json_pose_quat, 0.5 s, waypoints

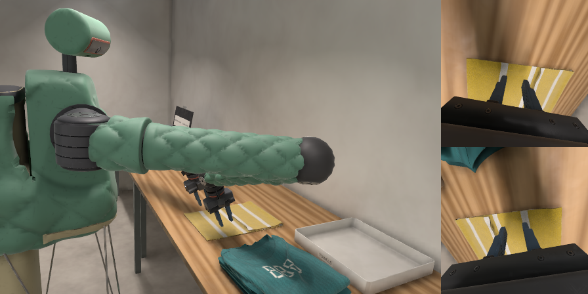R 592 -14 65, 36 1 -93, -93 -1 -36, 33. L 590 201 65, 36 0 -93, 93 0 36, 32. Base. Camera 29 -1081 644, 43 87 -23, 90 -43 5
{"right": {"position": [0.592, -0.014, 0.065], "rotation": [0.130, -0.698, 0.693, -0.127], "gripper": 0.033}, "left": {"position": [0.590, 0.201, 0.065], "rotation": [0.129, 0.694, 0.696, 0.130], "gripper": 0.032}, "base": [0.000, 0.000, 0.000]}

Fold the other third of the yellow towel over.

{"right": {"position": [0.520, -0.015, 0.039], "rotation": [0.049, -0.709, 0.702, -0.047], "gripper": 0.037}, "left": {"position": [0.519, 0.201, 0.039], "rotation": [0.046, 0.705, 0.706, 0.049], "gripper": 0.037}}
